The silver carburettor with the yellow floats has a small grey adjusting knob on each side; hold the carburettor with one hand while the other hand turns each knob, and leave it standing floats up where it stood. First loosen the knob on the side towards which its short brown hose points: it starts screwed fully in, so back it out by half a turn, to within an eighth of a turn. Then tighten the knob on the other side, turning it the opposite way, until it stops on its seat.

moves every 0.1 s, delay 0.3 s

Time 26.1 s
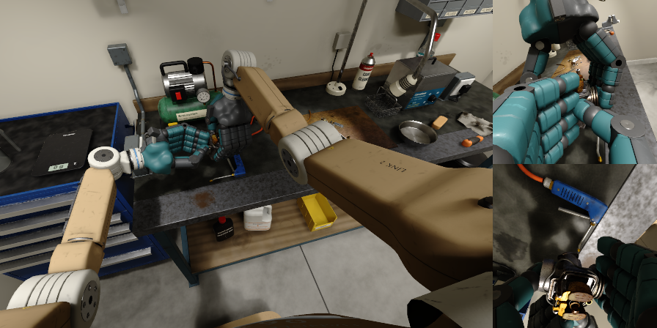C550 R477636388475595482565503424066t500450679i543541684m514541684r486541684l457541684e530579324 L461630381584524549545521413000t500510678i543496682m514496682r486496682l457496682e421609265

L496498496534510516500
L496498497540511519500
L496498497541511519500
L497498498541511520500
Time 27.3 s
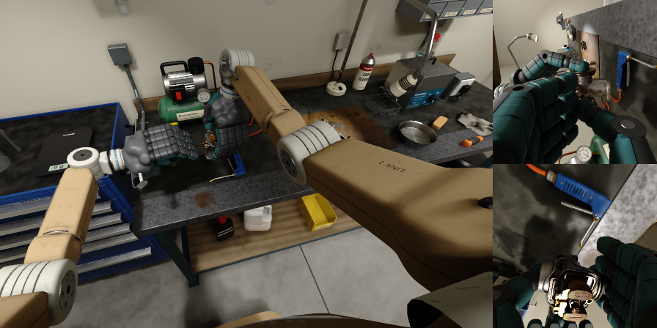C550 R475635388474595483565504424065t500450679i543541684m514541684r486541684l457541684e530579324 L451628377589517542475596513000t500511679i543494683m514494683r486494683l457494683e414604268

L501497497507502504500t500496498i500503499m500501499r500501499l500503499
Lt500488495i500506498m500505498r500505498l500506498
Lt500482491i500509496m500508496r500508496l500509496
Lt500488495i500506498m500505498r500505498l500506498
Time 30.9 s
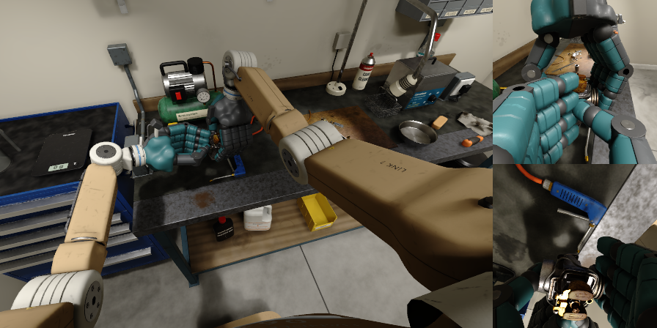C550 R477637388475595482565503424065t500450679i543541684m514541684r486541684l457541684e531579324 L462630381582530550551504414000t500510678i543495682m514495682r486495682l457495682e423610265

L492497494527509512500
L495499496537513518500
L495499497543514521500
L495497498545515522500
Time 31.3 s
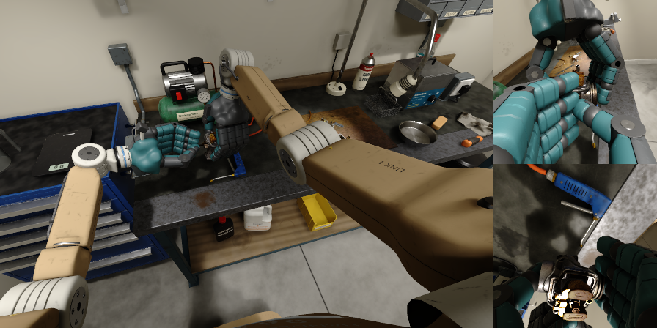C550 R475635388474595483565504424065t500450679i543541684m514541684r486541684l457541684e530579324 L455628378582528549547514413000t500509678i543495682m514495682r486495682l457495682e418610263

L495496499546515523500
L497494500546514523500t500489495i500504498m500504498r500504498l500504498
L498495499540512520500t500495498i500502499m500501499r500501499l500502499
L500495498530510515500t500501500i500500501m500499500r500499500l500500501
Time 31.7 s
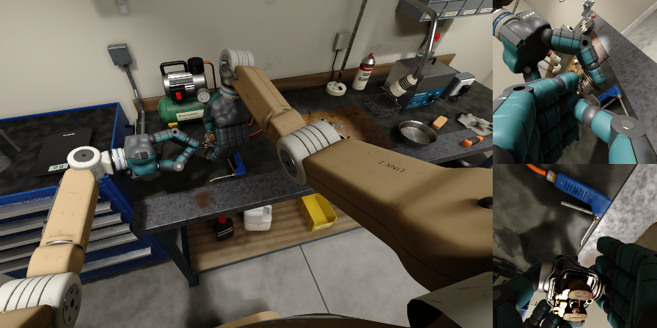C550 R475635388474595483565504424065t500450679i543541684m514541684r486541684l457541684e530579324 L452628378585523547512578439000t500509678i543495682m514495682r486495682l457495682e416608263

L500496498518506509500t500503502i500499501m500498501r500498501l500499501
L501497498507503504500t500503501
L501498498502501501500
Lt500501500i500501500
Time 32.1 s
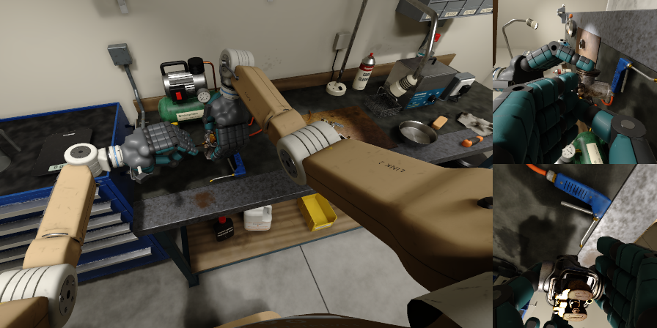C550 R475635388474595483565504424065t500450679i543541684m514541684r486541684l457541684e530579324 L451627378587522544484597484000t500510678i543494683m514494683r486494683l457494683e414606266

hold
Lt500499500l500501500
L495495495t500491496i500504498m500504498r500504498l500504498
L485491491t500484493i500508497m500507497r500507497l500508497
R500496497501496501500 L472487486t500490496i500505498m500504498r500504498l500505498
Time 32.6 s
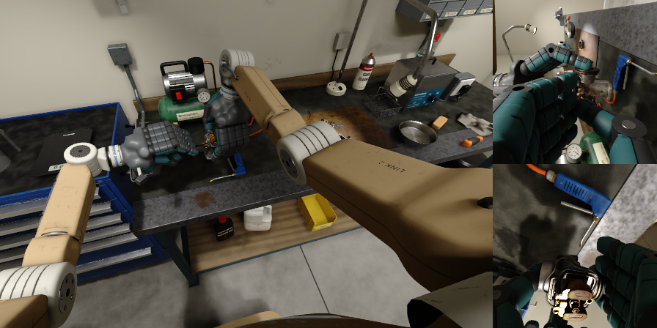C550 R475635388474595482565504424065t500450679i543541684m514541684r486541684l457541684e530579324 L451626378587521543480598492000t500512679i543493683m514493683r486493683l457493683e414605267

R499495497504490501500 L462484482t500497498i500502499m500501499r500501499l500502499
R498493497507482502500 L467484485496499498500t500503501i500499500m500498500r500498500l500499500
R497492496509474503500 L483488494490499495500
R497492497510470503500 L494489500482498491500
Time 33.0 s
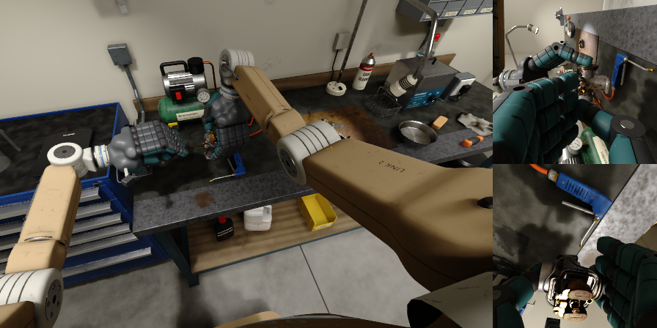C550 R475635388474595482567504426065t500450679i543541684m514541684r486541684l457541684e530579324 L444624375587522544480598491000t500509678i543494683m514494683r486494683l457495683e409605264

R497492498510469503500 L496487503475497488500i500501500
R497492497510469503500 L495485502471496487500l500501500
R496491496510469504500 L493484501470496487500
R496491495510469504500 L493486500473497488500t500500501m500501500r500501500
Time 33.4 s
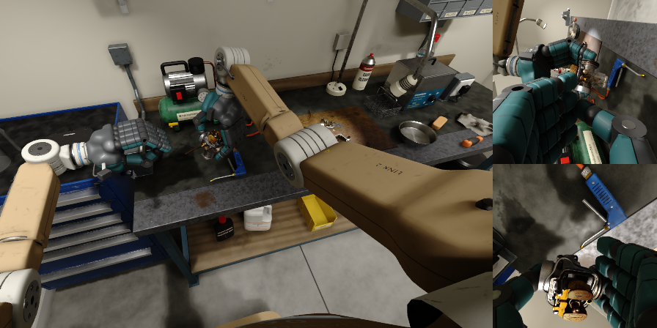C550 R474633388476596486590516460065t500450679i543541684m514541684r486541684l457541684e529580323 L434618372588521542490595472000t500511679i543493683m514493683r486493683l457493683e403603263

R497491496510469503500 L496488500479498491500t500499501
R498492496510469503500 L499492499488498495500
R498492496509469504500 L501495499496499498500t500499500
R498492496509469504500
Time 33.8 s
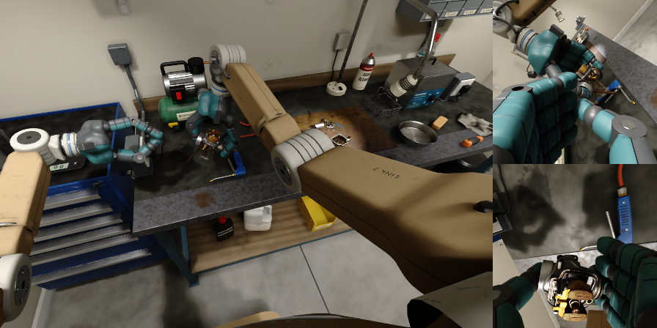C550 R471631387477597490597524508065t500450679i543541684m514541684r486541684l457541684e528582321 L431613373590521538509576436000t500512679i543493683m514493683r486493683l457493683e400597267

R498491497510469504500
R498492497510470504500
R498493496510470504500
R498493497510469504500
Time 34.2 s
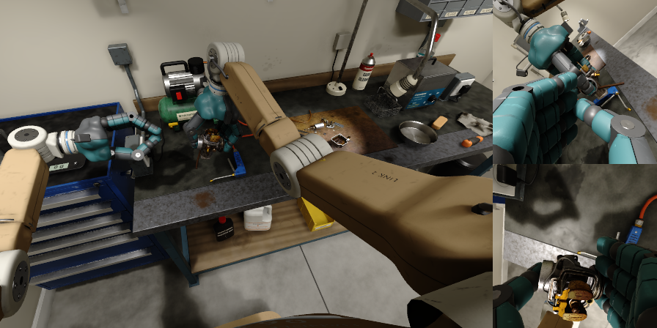C550 R469628386475597493580525554065t500450679i543541684m514541684r486541684l457541684e527584320 L430612373591521537512571431000t500511680i543493683m514493683r486493683l457493683e399596269

R498492497510469504500
R499492498510469504500
R499493498511469504500
R499493498511469504500
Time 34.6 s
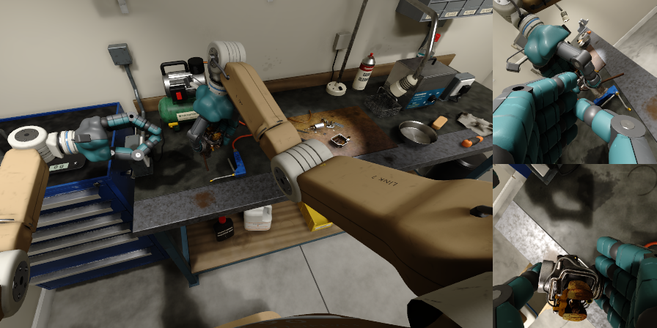C550 R468626386471596496545518587065t500450679i543541684m514541684r486541684l457541684e528586318 L430612373590521537512571431000t500511679i543493683m514493683r486493683l457493683e399596269

R498493497510469504500
R499493498509474503500
R500493499507480502500
R500495499504488501500
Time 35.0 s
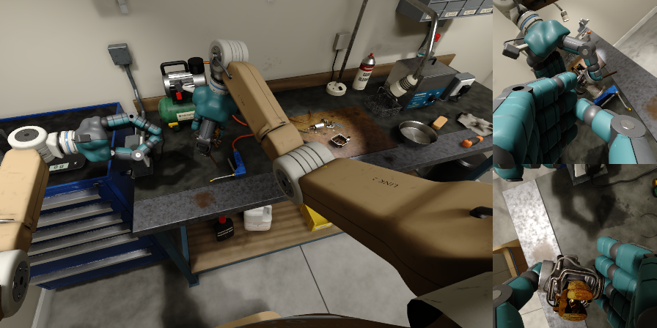C550 R467625386467594497506506600065t500450679i543541684m514541684r486541684l457541684e529587318 L430612373590521537512571431000t500511679i543493683m514493683r486493683l457493683e399596269

R501496499502495501500
hold
R502497498500500500500
R502497498
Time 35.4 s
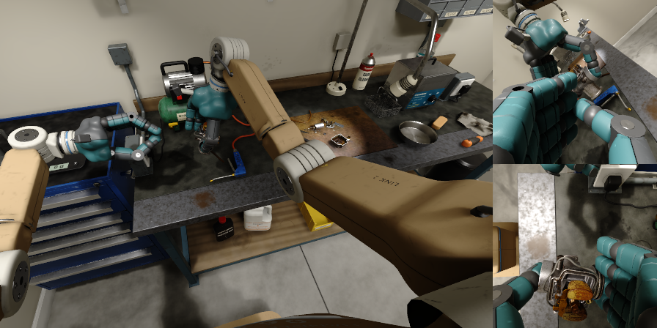C550 R465623386465593496475495597065t500450679i543541684m514541684r486541684l457541684e529586319 L430612373590521537512571431000t500511679i543493683m514493683r486493683l457493683e399596269

hold
R502498498
R503499499
R504499499 L503497498
hold
R503498498
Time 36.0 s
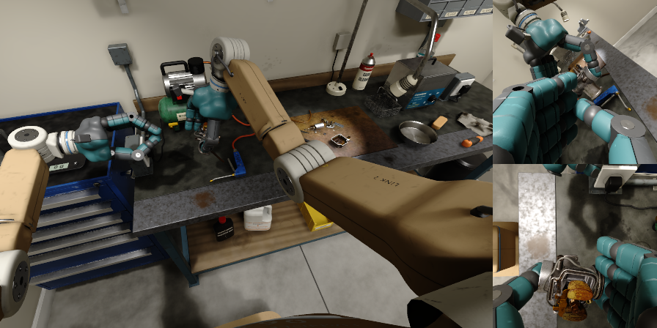C550 R465623385464593496474494596065t500450679i543541684m514541684r486541684l457541684e529587318 L430612373590521537512571431000t500511679i543493683m514493683r486493683l457493683e399596268

hold
hold
L507501500491498497500
L514505501481495494500
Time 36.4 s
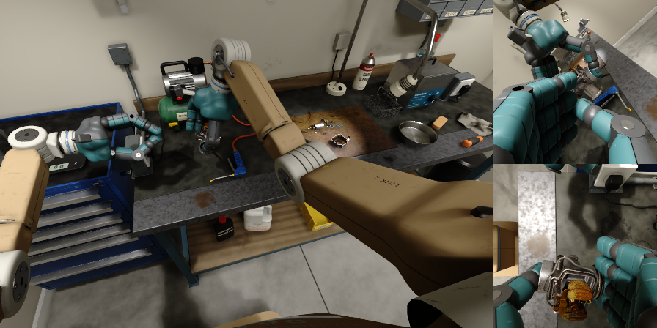C550 R466624386464593496474494596065t500450679i543541684m514541684r486541684l457541684e530587318 L431611373590521537512571431000t500511679i543493683m514493683r486493683l457493683e399596268

L520507502473493491500
L523509502469492489500
L523509502468492488500
L523509502469493488500
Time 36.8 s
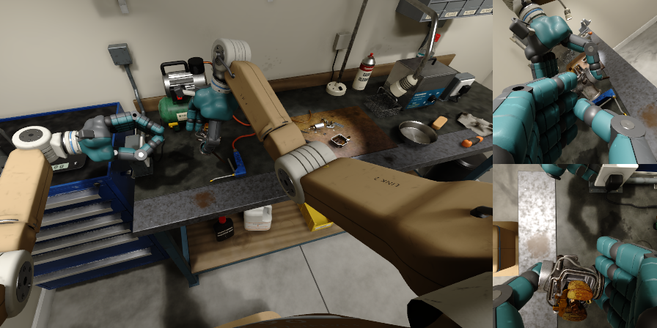C550 R466624386464593496474494596065t500450679i543541684m514541684r486541684l457541684e530587318 L433613374590521538518560422000t500511679i543493683m514493683r486493683l457493683e401597269

L519507502474494491500
L513504501481495494500
L507501499490497497500
hold
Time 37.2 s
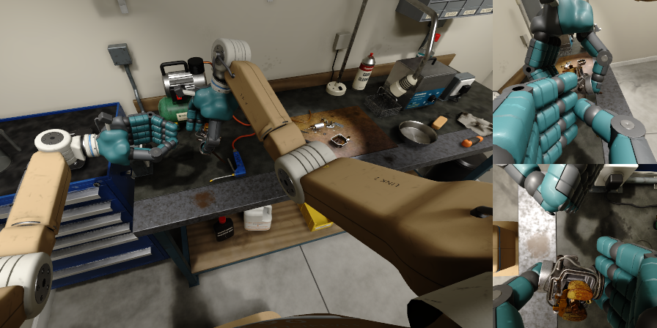C550 R466624386464593496474494596065t500450679i543541684m514541684r486541684l457541684e530587318 L441617375590523538533521408000t500511679i543493683m514493683r486493683l457493683e406600269

hold
hold
L512494503499502500500
L522492507498504500500
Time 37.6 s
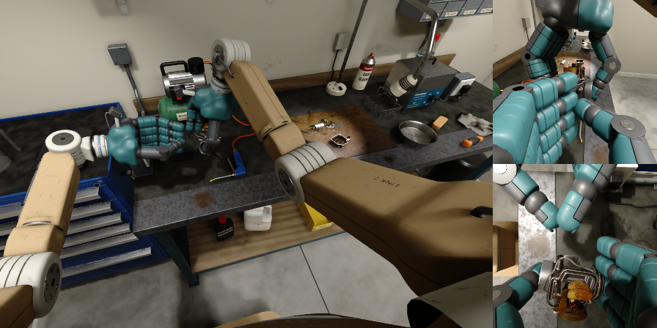C550 R466624386464593496474494596065t500450679i543541684m514541684r486541684l457541684e529587318 L445620376590524537539496408000t500511679i543493683m514493683r486493683l457493683e408601270

R502497499 L525494507
L520499503
L514501500
L512502499
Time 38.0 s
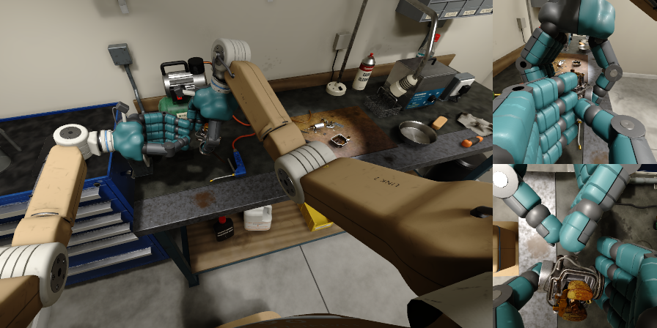C550 R466624386464593496474494596065t500450679i543541684m514541684r486541684l457541684e530587318 L451618379591525534536494407000t500511679i543493683m514493683r486493683l457493683e411599273

L512502499i500502500m500502500r500502500l500502500
L514502500t500498499i500503499m500503499r500503499l500503499
L516503500
L518503500501501500500
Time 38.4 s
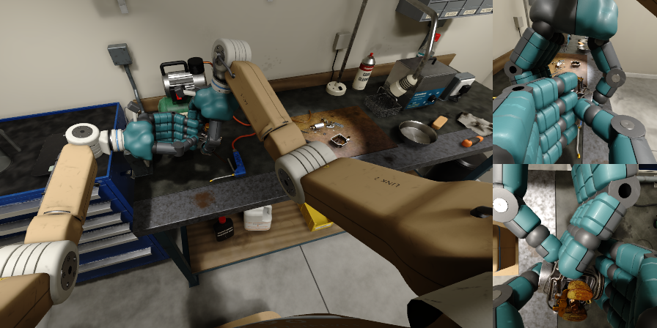C550 R466624386465593496474495596065t500450679i543541684m514541684r486541684l457541684e530587318 L455619379591525534536494407000t500511679i543493683m514493683r486493683l457493683e414600274

L516501499507503502500
L513499498515504503500
L512499497527507506500
L511500496537510509500
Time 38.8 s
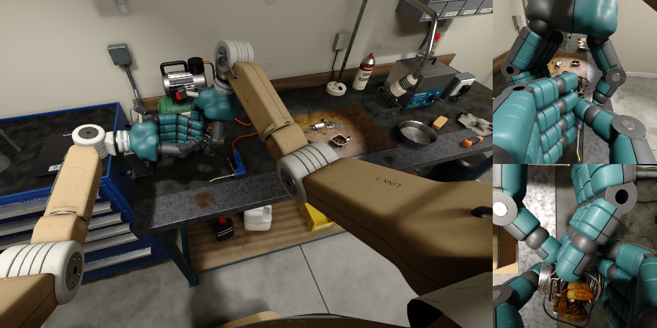C550 R469625386466594496474495596065t500450679i543541684m514541684r486541684l457541684e531587318 L459621380591526534536496407000t500511679i543494683m514494683r486494683l457494683e416600274

L512500496541511511500i500501500m500501500r500501500l500501500
L512501496542512511500
L512501496542512511500t500497499
L511501497542512511500
